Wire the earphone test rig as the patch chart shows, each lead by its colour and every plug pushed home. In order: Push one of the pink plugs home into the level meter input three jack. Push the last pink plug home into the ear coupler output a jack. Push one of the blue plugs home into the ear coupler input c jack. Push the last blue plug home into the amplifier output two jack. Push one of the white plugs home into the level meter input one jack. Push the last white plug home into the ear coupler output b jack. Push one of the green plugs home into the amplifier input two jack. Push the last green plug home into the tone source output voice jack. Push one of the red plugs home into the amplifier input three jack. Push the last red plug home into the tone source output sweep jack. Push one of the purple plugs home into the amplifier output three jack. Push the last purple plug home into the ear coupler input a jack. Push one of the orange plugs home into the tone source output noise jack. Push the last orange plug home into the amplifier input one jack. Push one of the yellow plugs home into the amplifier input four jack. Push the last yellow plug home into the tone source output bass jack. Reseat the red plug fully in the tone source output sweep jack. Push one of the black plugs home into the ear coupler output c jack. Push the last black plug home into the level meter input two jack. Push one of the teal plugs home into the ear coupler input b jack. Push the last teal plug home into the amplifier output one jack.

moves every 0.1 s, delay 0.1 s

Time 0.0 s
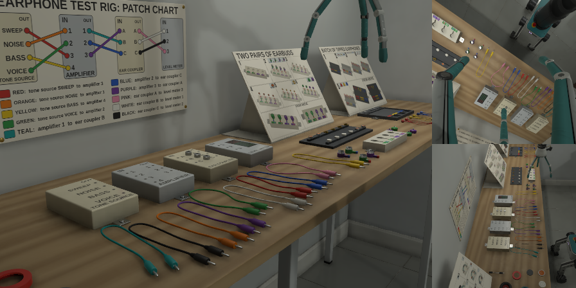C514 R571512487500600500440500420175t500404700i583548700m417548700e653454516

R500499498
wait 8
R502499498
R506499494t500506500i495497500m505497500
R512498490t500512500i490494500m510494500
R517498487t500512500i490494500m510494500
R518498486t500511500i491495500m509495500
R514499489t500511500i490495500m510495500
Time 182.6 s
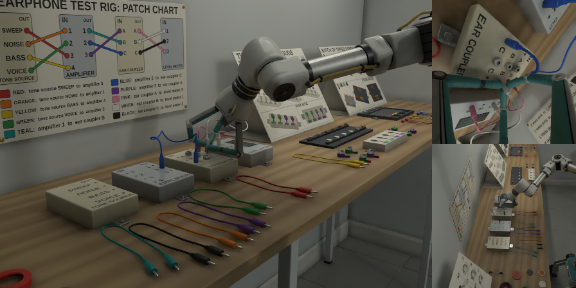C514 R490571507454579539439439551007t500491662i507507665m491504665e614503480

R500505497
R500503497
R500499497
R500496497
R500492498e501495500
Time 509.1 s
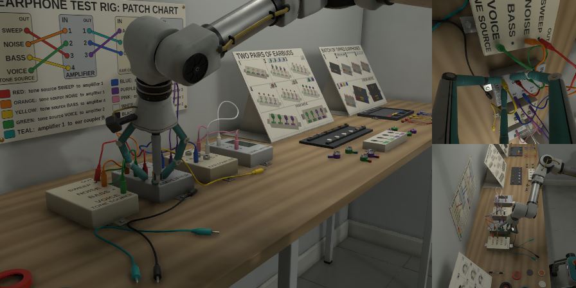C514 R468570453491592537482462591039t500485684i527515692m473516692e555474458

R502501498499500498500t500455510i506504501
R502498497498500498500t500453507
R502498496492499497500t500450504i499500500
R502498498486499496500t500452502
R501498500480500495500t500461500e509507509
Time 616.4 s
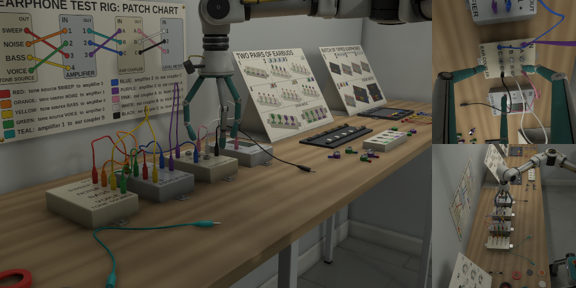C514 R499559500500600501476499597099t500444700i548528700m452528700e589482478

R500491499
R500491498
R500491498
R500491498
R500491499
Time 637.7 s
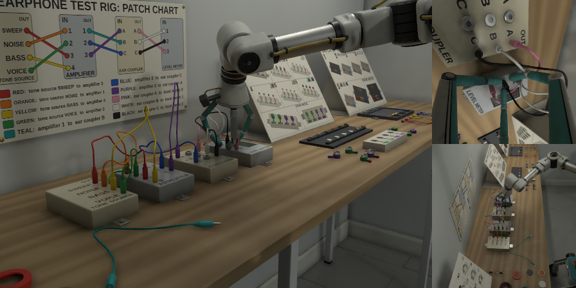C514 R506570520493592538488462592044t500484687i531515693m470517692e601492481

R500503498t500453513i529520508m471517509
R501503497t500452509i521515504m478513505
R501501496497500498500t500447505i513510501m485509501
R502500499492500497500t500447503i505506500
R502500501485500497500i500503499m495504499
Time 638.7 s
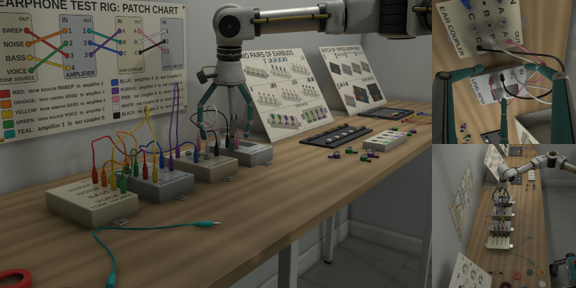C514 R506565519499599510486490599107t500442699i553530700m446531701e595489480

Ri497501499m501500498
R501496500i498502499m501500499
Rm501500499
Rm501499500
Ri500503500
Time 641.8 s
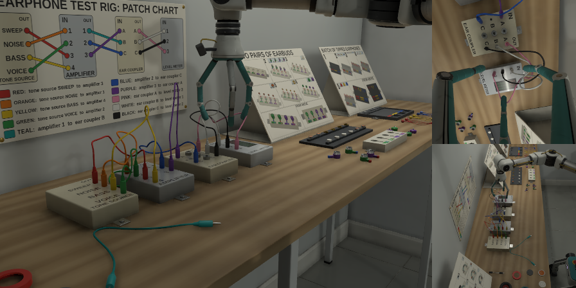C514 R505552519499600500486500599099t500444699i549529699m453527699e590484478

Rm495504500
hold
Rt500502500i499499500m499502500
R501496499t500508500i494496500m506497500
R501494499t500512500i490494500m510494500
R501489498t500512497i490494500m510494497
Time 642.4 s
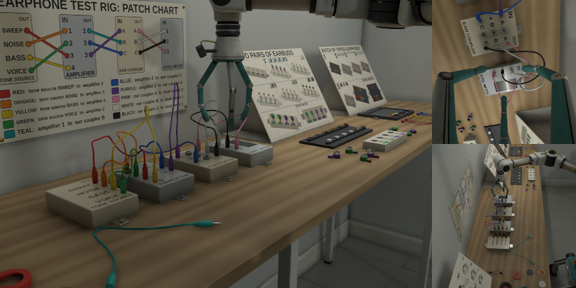C514 R506552520499600500486500599090t500449699i545526699m456525700e589484478

R500484498t500512484i490494488m510494485
R500478497t500512473i490494477m510494474
R500473498t500511474i490494471m510495473
R502471498t500511485i491495480m509495483
R504471498500501500500t500510495i491495491m508495494
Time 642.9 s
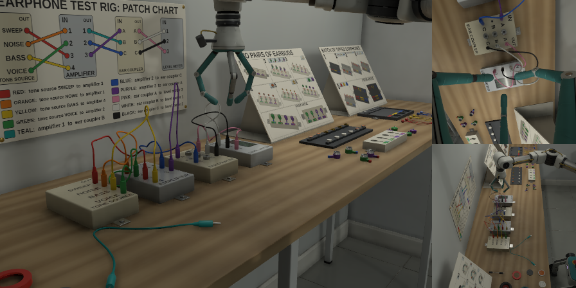C514 R506544520499600500486500599043t500472668i525514669m476514669e589481478

R512474498500502499500t500505497i495497496m505497497
R521478497500504499500t500501500i499500500m501500500
R534483497500507499500t500502499i498499499m503499499e532494506
R546488496500509500500t500510496i489494495m511494495e545496509
R556492496500511500500t500500501i500500501m500499500e555498509
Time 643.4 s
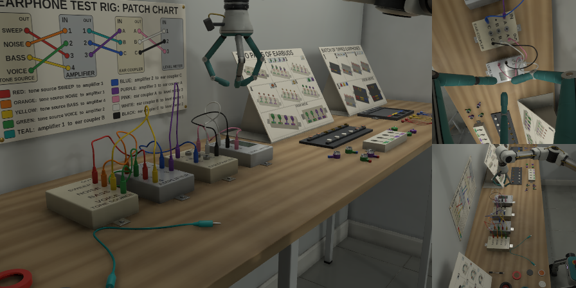C514 R515537519500600500492500600024t500481665i517510665m485509665e598478479

R562495496500512500500t500497502i502501502m497501502
R563501496500512499500t500495503
R563505498500512499500
R561512500499512499500
R560518503499512499500
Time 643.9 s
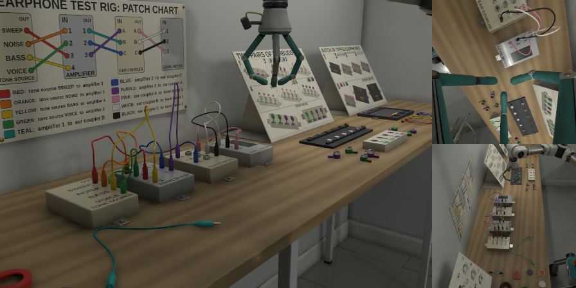C514 R539537519500600501508499600029t500479667i518511667m482510667e622480481

R559524505499511500500
R557528507500511500500
R557530507500511500500
R556531507500511499500
R554531507500510499500
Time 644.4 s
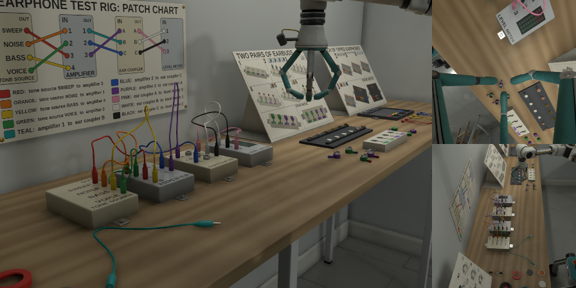C514 R561549522500600500524500597029t500479667i518511667m482510667e642487478

R549531507500509500500
R541531505500508500500
R532531504500506500500
R521530502
R511527500
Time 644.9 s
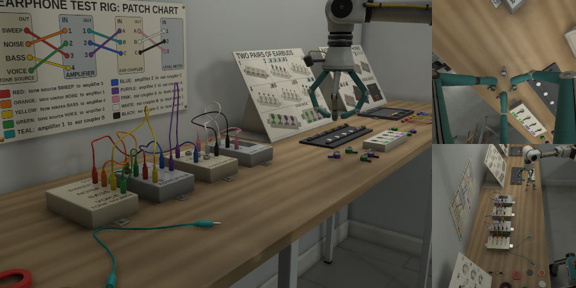C514 R577561525500600500533500594029t500479667i518511667m482510667e654491474

R505521499
R501515499
R500509499e500499500
hold
hold
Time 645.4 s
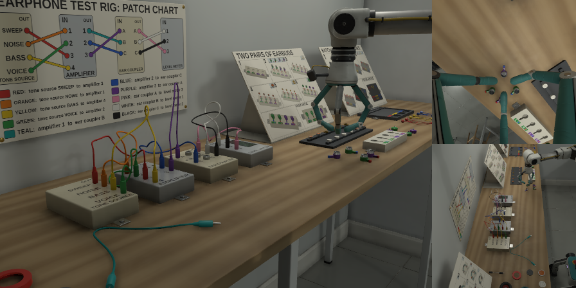C514 R578568525501600500534500594029t500479667i518511667m482510667e655492474

hold
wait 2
R500502498500501500500
R500507498
R500515498
R500521499
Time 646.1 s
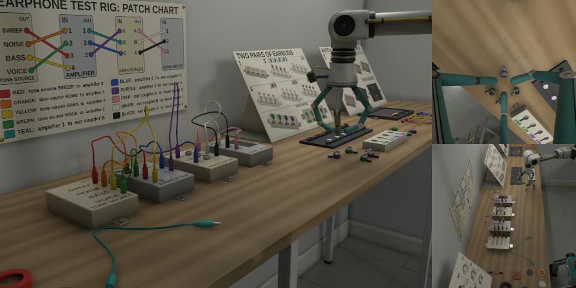C514 R578569525500600500534500594029t500479667i518511667m482510667e655492474

R500525498
R500526498
R500523498
R500520499
R500516499501501501500
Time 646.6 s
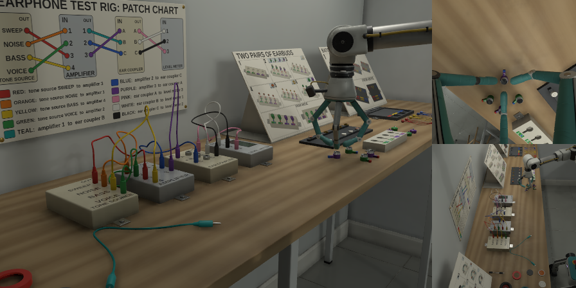C514 R578579524501600500534500594029t500479667i518511667m482510667e654494474

R500513499
R500510498
R500506498
R500503498
hold
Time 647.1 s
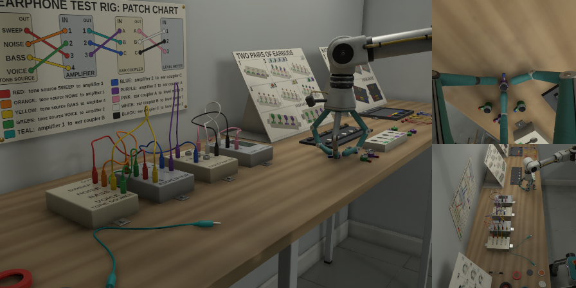C514 R578584525500600500535500594029t500479667i518511667m482510667e654495474

hold
R500499499
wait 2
Rt500505500i496498500m504498500
hold
Rt500505500i496498500m504498500
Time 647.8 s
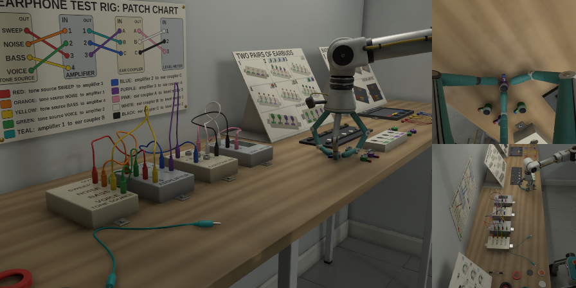C514 R578585525500600500535500594022t500483667i515509667m485509667e654495474

Rt500505500i496498500m504498500
Ri496498500m504498500
Rt500501500i500499500m501500500
Rt500502498i497498498m503498498
Rt500503497i496498497m504497497
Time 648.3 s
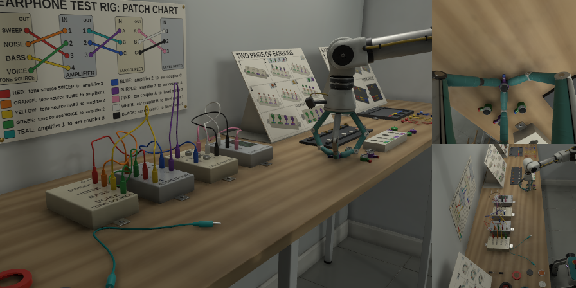C514 R578585525500600500535500594017t500486668i513508667m487508668e654495474

Rt500504497i495497497m505497497
Rt500504499
Rt500503499
hold
hold
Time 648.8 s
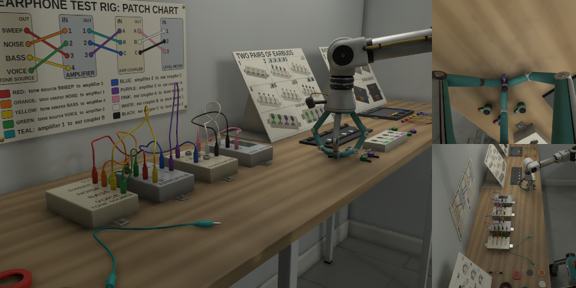C514 R578585525500600500535500594015t500487667i513507666m488507667e654495474

hold
R500496498500498500500
R500494498500495500500
R500490499500492500500
R500488499500489500500
R500487499500485500500
R500488499500482500500
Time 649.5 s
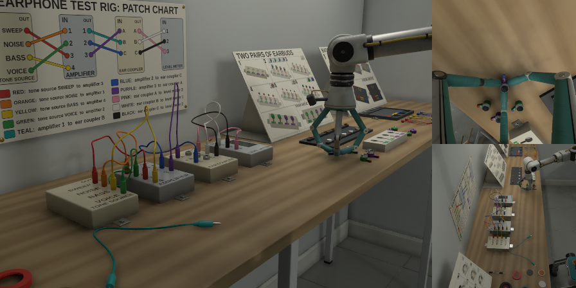C514 R578582525500600500527500596015t500487667i513507666m488507667e654495474

R501491499500479500500i495498499
R501495499500476499500
R501497499500475499500
R501498499500474500500
R501498500500474500500e498497501
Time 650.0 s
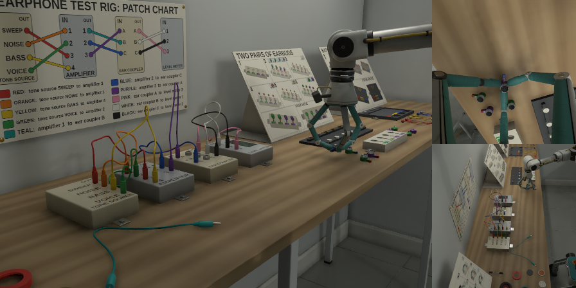C514 R578580525500600500494500600015t500487667i512507667m488507667e655495474

R501498500500474500500
R501498500500474500500
R501498499500474500500
R501498499500474500500
R501498499500474500500t500503499i495498497
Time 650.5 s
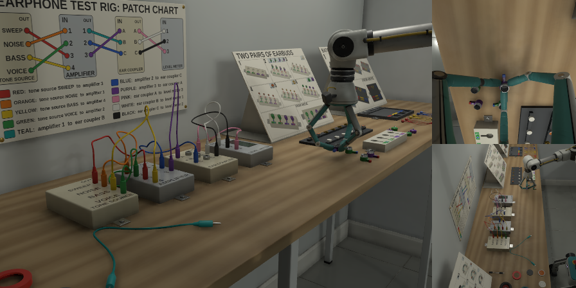C514 R578580525500600500459500591015t500487667i512507667m488507667e655494474

R501498499500474500500
R501498500500475500500
R502498500500475500500
R501498500500474500500
R501498499500474500500
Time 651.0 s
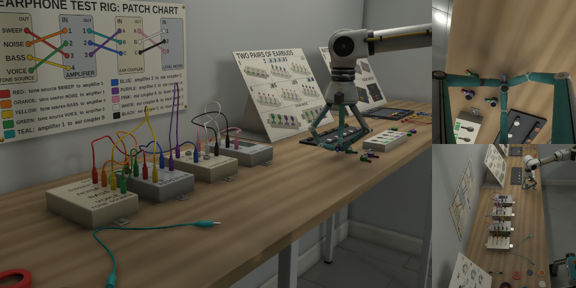C514 R579580526500600500433500574015t500487667i512507667m488507667e655494474

R501499499500474500500
R501499499500474500500
R501499499500474500500
R501499500500474500500
R501499500500474500500
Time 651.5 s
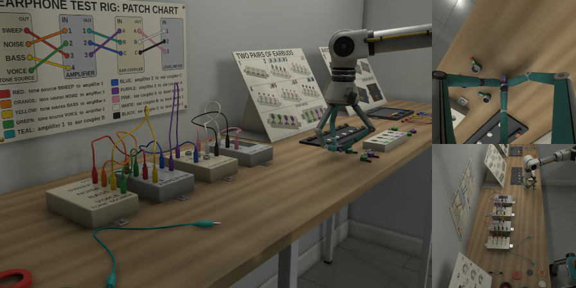C514 R579580526500600500411500546015t500487667i512507667m488507667e655494474

R501499500500474500500
R501499499500474500500e498498501
R501500499500474500500
R501499499500475500500
R501499499501475500500
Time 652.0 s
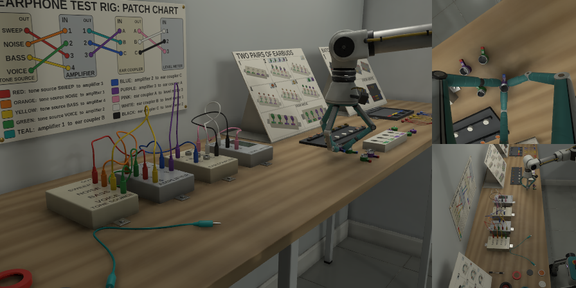C514 R580580526500600500400500509015t500487667i512507667m488507667e655494474

R501499500501474500500
R501500499500474500500
R501500499500475500500
R501502499500478500500
R501504499500481500500
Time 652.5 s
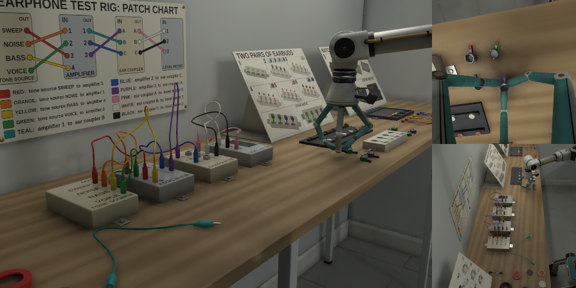C514 R580581527500600500403500475015t500487667i512507667m488507667e655494474

R501506499500485500500
R500507499500489500500
R500507499
R500505499
R500503499
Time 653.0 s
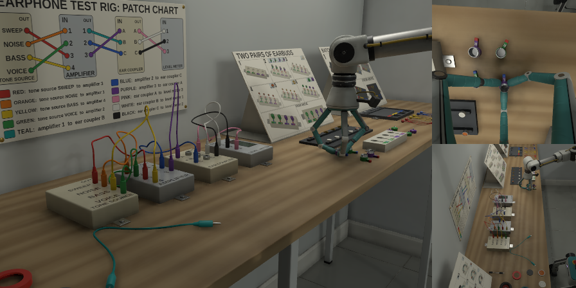C514 R580584527500600500408500461015t500487667i512507667m488507667e655495474

R500501498
R500500498
hold
hold
Rt500502499i496498498m504499499
Rt500501500i499499500m501500500
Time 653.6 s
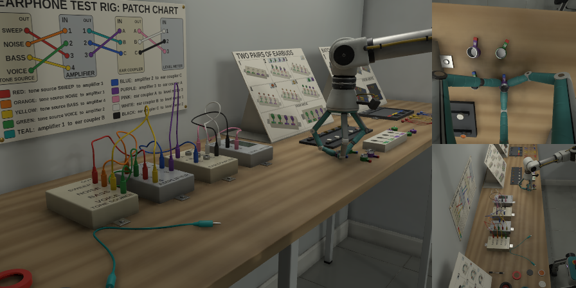C514 R580585527500600500408500461015t500487667i512507667m488507667e655495474

Rt500499500i501500500m499500500
Rt500499500i501501500m499500500
Rt500498500i501501500m498501500
Rt500498500i502501500
hold
Rt500498500
hold
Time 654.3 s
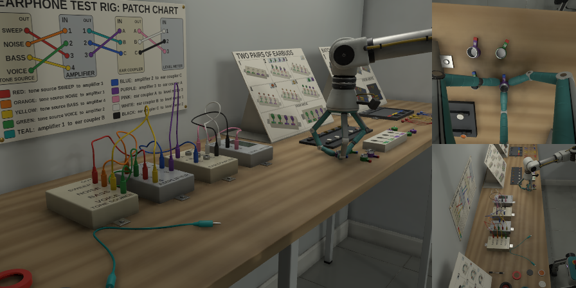C514 R580585527500600500408500461021t500483667i515509667m485508667e655495474

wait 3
R500497499
R500495499
R500491499
R500486498
R500479498
R499473498
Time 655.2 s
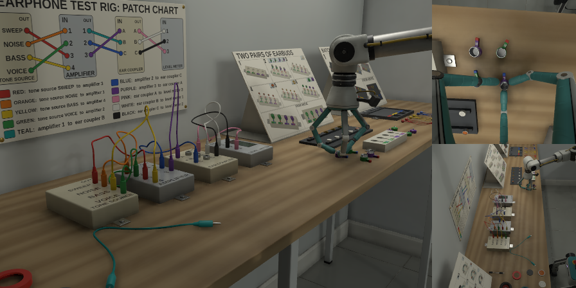C514 R580582527500600500408500461022t500483668i515509667m485508667e655495474

R496469494
R492467489
R484470479500500499500e496491502
R475474471501501498500
R466480461501502497500
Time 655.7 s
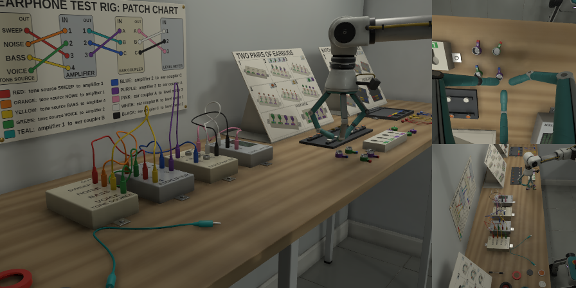C514 R576570522500600500408501461022t500483668i515509667m485508667e655492474

R459484454501503497500
R456487449501503497500
R454488447501503497500
R454488446500503497500
R453488446500503497500e462491511
